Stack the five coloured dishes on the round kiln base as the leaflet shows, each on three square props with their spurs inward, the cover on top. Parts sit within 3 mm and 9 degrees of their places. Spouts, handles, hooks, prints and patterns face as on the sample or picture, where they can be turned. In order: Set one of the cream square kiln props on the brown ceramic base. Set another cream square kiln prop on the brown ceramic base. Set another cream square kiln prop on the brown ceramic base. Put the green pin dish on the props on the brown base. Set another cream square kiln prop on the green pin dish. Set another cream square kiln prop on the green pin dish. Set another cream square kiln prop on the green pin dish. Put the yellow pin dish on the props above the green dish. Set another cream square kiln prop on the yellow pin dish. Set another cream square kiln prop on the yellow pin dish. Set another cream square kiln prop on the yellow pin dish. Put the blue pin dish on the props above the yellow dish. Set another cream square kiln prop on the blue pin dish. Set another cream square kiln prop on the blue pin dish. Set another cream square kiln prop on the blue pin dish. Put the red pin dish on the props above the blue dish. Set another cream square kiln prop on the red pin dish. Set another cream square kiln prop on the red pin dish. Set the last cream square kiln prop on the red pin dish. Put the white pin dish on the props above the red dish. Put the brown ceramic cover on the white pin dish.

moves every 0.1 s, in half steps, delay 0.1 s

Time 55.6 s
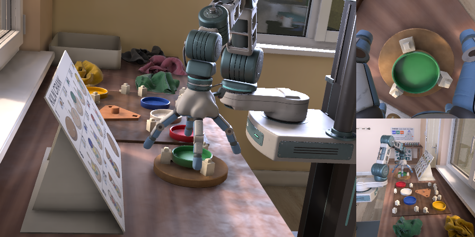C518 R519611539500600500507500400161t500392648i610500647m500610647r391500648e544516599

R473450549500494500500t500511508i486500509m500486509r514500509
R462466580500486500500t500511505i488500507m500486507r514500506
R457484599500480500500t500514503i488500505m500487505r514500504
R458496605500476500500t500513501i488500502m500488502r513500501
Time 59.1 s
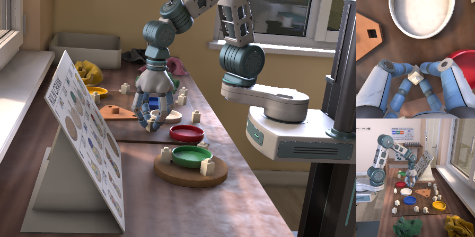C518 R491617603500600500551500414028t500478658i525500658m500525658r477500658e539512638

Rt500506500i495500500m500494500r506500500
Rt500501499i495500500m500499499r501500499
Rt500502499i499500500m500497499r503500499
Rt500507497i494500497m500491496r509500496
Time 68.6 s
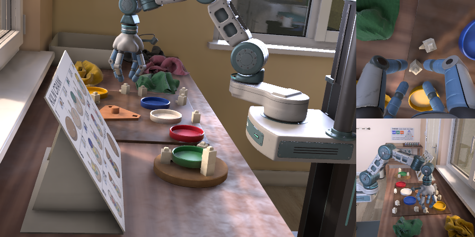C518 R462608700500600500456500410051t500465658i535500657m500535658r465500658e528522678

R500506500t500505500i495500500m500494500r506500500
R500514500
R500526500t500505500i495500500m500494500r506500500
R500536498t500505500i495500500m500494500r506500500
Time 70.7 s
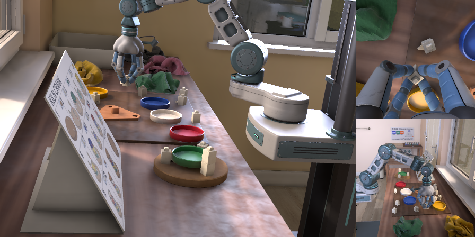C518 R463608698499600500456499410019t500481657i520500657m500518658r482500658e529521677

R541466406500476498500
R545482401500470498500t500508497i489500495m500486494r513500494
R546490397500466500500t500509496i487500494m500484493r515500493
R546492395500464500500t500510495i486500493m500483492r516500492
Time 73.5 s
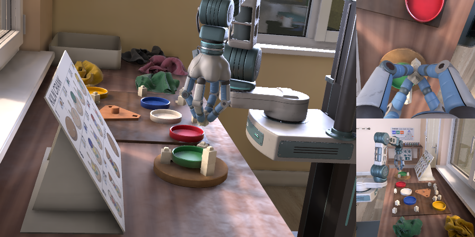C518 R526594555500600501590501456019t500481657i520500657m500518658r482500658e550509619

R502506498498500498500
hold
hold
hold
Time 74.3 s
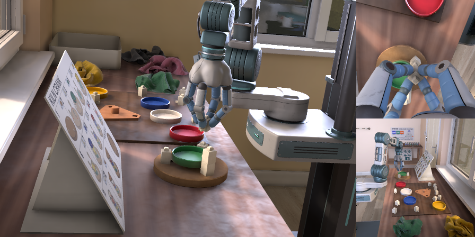C518 R526597553500600500590500456019t500481657i520500657m500518658r482500658e550509618

R500530500
R500526500e494510497
R500520500
R498516502
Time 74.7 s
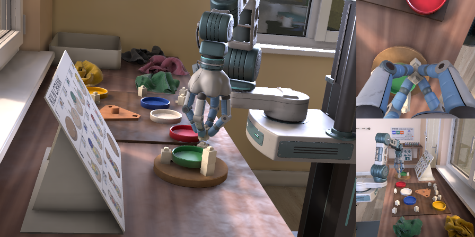C518 R526603553500600500590500457019t500481657i520500657m500518658r482500658e549511616

R500512500
R500510500
R500506500i490500496m499488494
hold
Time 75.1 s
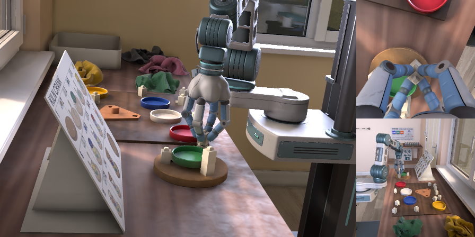C518 R526606553500600500590500457019t500481657i520500657m500518658r482500658e548512615

hold
hold
Rt500504499i495500498m500494498r506500498
R500496500t500501500i500500499m500499500r501500500
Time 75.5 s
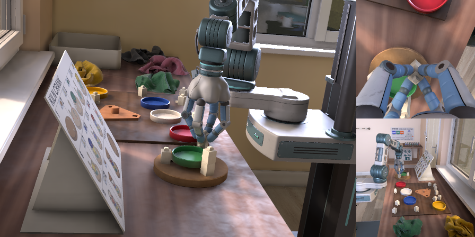C518 R526606553500600500590500457019t500481657i520500657m500518658r482500658e548512615

R500488500t500498500i502500500m500502500r498500500
R500478502t500496499i504500499m500504499r496500499
R499460508t500489499i510500500m500511499r488500499
R494446519t500486500i514500500m500515499r484500499
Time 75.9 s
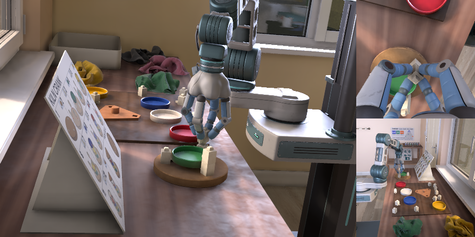C518 R526603553500600500590500457025t500477657i523500657m500522658r479500658e548511616

R483452550i511500501m500512500r488500500
R472468583500502500500t500495500
R466486602500506500500t500499500
R464500606502508500500
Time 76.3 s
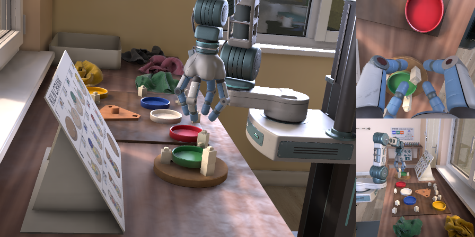C518 R522594566500600499590500455051t500465657i535500658m500535658r465500657e550509627

R464508606502510500500
R464508608500510500500
R464508608500510500500
R464508606502510500500
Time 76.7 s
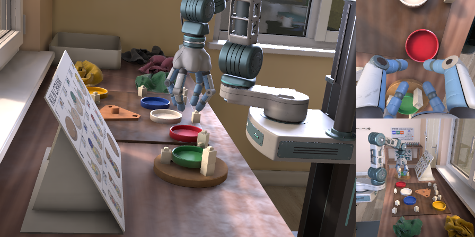C518 R515596588500600499586499449051t500465657i535500658m500535658r465500657e554507642

R464508606502510500500
R464508606502508500500
R464508606502510500500
R464508606500510502500
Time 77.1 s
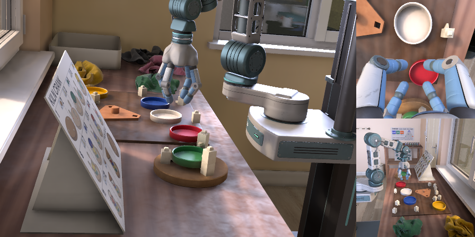C518 R508597608500600500583499444051t500465657i535500658m500535658r465500657e558507653

R464508608500510502500
R464508608502510500500
R464508606502510500500
R464508604500510502500
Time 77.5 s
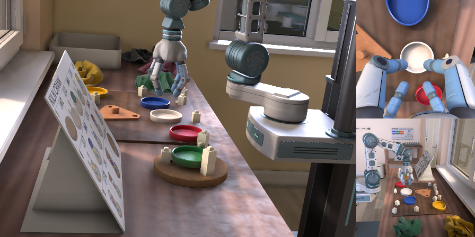C518 R500599633501600500578499438051t500465657i535500658m500535658r465500657e561507659

R464508606500510502500
R464508606502510500500
R464508606502510500500
R464508606502510502500
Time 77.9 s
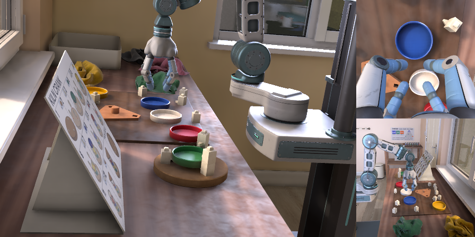C518 R492601656501600500574499432051t500465657i535500658m500535658r465500657e558508664

R464508606500510502500
R464508606500510502500
R466510606502508500500
R468512602502506500500
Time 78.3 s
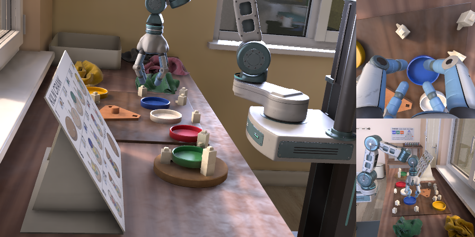C518 R484603678500600499569499428051t500465657i535500658m500535658r465500657e552510670

R470514587
R475518571502504502500
R484518544
R492518521
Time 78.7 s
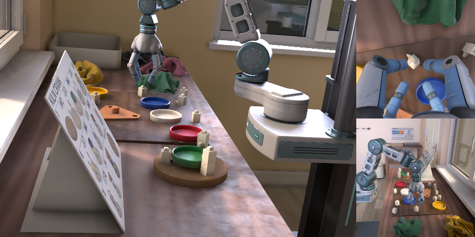C518 R479606695501600500567499425051t500465657i535500658m500535658r465500657e544514677

R497510506
hold
R500500500
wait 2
R500510498t500505500i495500500m500495500r505500500
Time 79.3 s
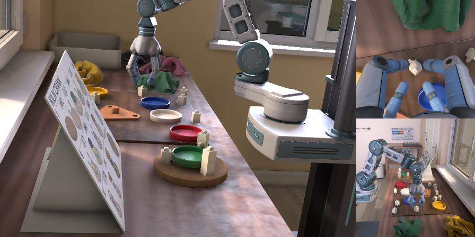C518 R478608697500600500566500425051t500465657i535500658m500535658r465500657e542515678

R500522500
R500534500t500505500i495500500m500495500r505500500e493510513
R500538500t500505500i495500500m500495500r505500500e491512513
R500532502t500505500i495500500m500495500r505500500e491510507
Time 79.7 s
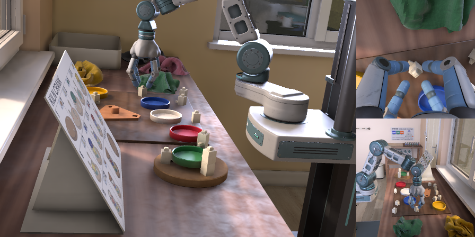C518 R478612697500600500567500425042t500470657i531500658m500531658r469500657e541516679

R500524500t500505500i495500500m500495500r505500500e492506503
Rt500505500i495500500m500495500r505500500e496502500
R500502500t500505500i495500500m500495500r505500500
Rt500505500i495500500m500495500r505500500
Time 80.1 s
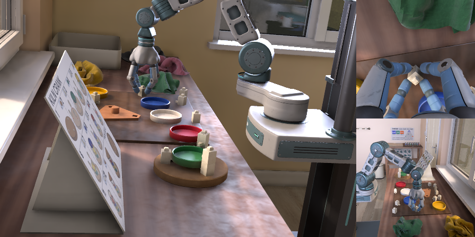C518 R478617697500600500567500425032t500475657i526500658m500526658r474500657e539518680

Rt500505500i495500500m500495500r505500500
Rt500505500i495500500m500495500r505500500
Rt500500499i494500500m500499500r505500500
Rt500503499i495500498m500495498r504500498
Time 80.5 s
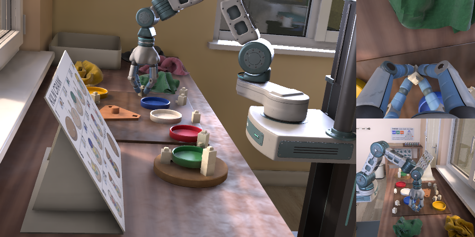C518 R478617697500600500567500425021t500481658i520500659m500521658r480500658e539518680

Rt500507496i490500494m500489494r510500494
R500492500t500511495i485500491m500484491r515500491
R500478500m500484492r515500492
R500456498
R503440490
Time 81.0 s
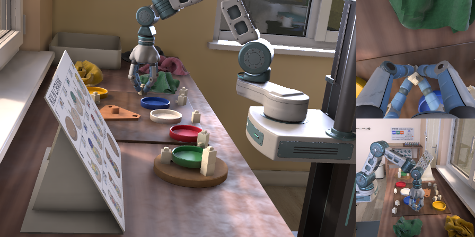C518 R478615697500600500567500425018t500482657i519500657m500519657r481500657e540517679

R506436459498506500500
R511442427498512500500
R515460406500524498500
R515476404500534498500
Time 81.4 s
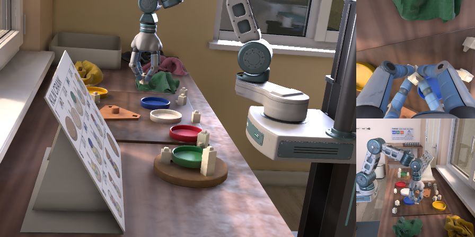C518 R479604692499600500564500423018t500482657i519500657m500519657r481500657e546513675

R515488406500538498500
R513494410500540500500
R513496412500540500500
R513496412498540500500
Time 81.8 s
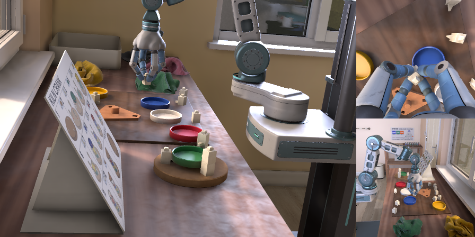C518 R482600669500600500541501409018t500482657i518500657m500519657r481500657e550510667

R513494412498540498500
R513494412500540498500
R513494412500540500500
R513494412500540500500
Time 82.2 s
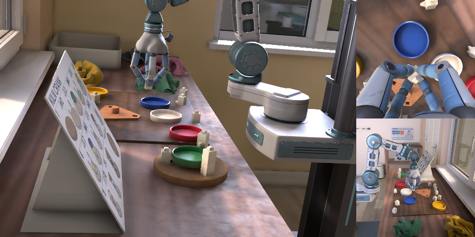C518 R485598651500600500513500401018t500482657i518500657m500519657r481500657e552508660

R514496414498540498500
R511496412498540498500
R514494414500540500500
R514494414500540500500
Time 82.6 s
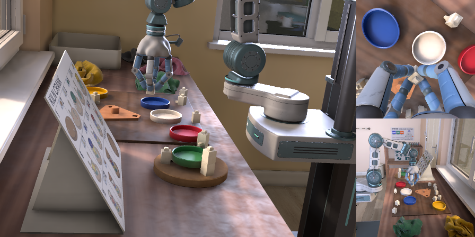C518 R488598635500600500487500401018t500482657i518500657m500519657r481500657e553508653

R513494412498540500500
R513496412498540500500
R513496412500540500500e487502467
R514494414500540500500
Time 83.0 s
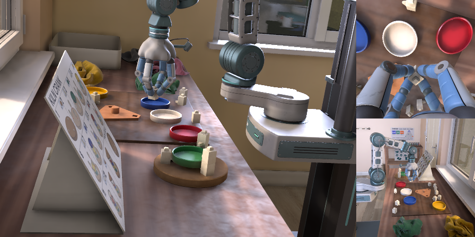C518 R491596614500600500456500410018t500482657i518500657m500519657r481500657e552507646

R514494414498538500500
R513494412498538500500
R513496412500540498500
R512496414500540498500
